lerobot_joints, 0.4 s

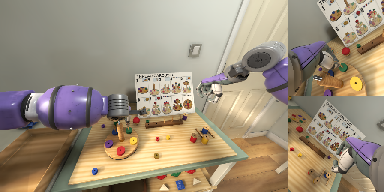R joints 102 72 -43 105 -102 83 -161, 534 -345 231, 0 0 -100, 99 17 0, 12, tips 17 28 106, 18 66 108, 6 43 74, -10 40 66. L joints 131 25 -106 104 51 -71 91, 582 14 96, 8 -1 -100, -100 0 -8, 0, tips 15 -39 125, 16 -56 126, 6 -44 70, -10 -40 63. Torso joints 331. Base. Head -8 29. Camera 202 -13 459, 87 -13 -48, -15 -99 0
{"right_j1.pos": 101.8, "right_j2.pos": 71.6, "right_j3.pos": -43.0, "right_j4.pos": 104.9, "right_j5.pos": -102.1, "right_j6.pos": 82.8, "right_j7.pos": -161.4, "right_grip.pos": 13, "right_thumb_x.pos": 17.0, "right_thumb_y.pos": 27.5, "right_thumb_z.pos": 106.3, "right_index_x.pos": 17.7, "right_index_y.pos": 66.3, "right_index_z.pos": 107.8, "right_middle_x.pos": 5.9, "right_middle_y.pos": 43.3, "right_middle_z.pos": 74.1, "right_ring_x.pos": -9.7, "right_ring_y.pos": 39.9, "right_ring_z.pos": 65.8, "left_j1.pos": 130.7, "left_j2.pos": 25.0, "left_j3.pos": -105.6, "left_j4.pos": 104.3, "left_j5.pos": 51.0, "left_j6.pos": -71.4, "left_j7.pos": 90.7, "left_grip.pos": 0, "left_thumb_x.pos": 15.0, "left_thumb_y.pos": -39.1, "left_thumb_z.pos": 124.8, "left_index_x.pos": 16.0, "left_index_y.pos": -55.9, "left_index_z.pos": 126.0, "left_middle_x.pos": 6.4, "left_middle_y.pos": -43.6, "left_middle_z.pos": 70.1, "left_ring_x.pos": -9.9, "left_ring_y.pos": -40.3, "left_ring_z.pos": 62.8, "t1.pos": 331.5, "forward.pos": 0.0, "left.pos": 0.0, "turn_left.pos": 0.0, "pan.pos": -8.5, "tilt.pos": 28.7}

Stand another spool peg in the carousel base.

{"right_j1.pos": 101.8, "right_j2.pos": 71.6, "right_j3.pos": -43.0, "right_j4.pos": 104.9, "right_j5.pos": -102.1, "right_j6.pos": 82.8, "right_j7.pos": -161.4, "right_grip.pos": 13, "right_thumb_x.pos": 16.9, "right_thumb_y.pos": 27.3, "right_thumb_z.pos": 106.3, "right_index_x.pos": 16.9, "right_index_y.pos": 66.4, "right_index_z.pos": 107.7, "right_middle_x.pos": 5.9, "right_middle_y.pos": 43.4, "right_middle_z.pos": 74.3, "right_ring_x.pos": -9.8, "right_ring_y.pos": 39.9, "right_ring_z.pos": 65.9, "left_j1.pos": 129.9, "left_j2.pos": 24.9, "left_j3.pos": -105.9, "left_j4.pos": 104.1, "left_j5.pos": 50.1, "left_j6.pos": -71.2, "left_j7.pos": 91.1, "left_grip.pos": 0, "left_thumb_x.pos": 15.8, "left_thumb_y.pos": -43.7, "left_thumb_z.pos": 123.6, "left_index_x.pos": 17.0, "left_index_y.pos": -50.7, "left_index_z.pos": 124.1, "left_middle_x.pos": 6.4, "left_middle_y.pos": -43.5, "left_middle_z.pos": 70.8, "left_ring_x.pos": -9.9, "left_ring_y.pos": -40.3, "left_ring_z.pos": 62.7, "t1.pos": 331.5, "forward.pos": 0.1, "left.pos": -0.1, "turn_left.pos": 0.0, "pan.pos": -8.5, "tilt.pos": 28.7}
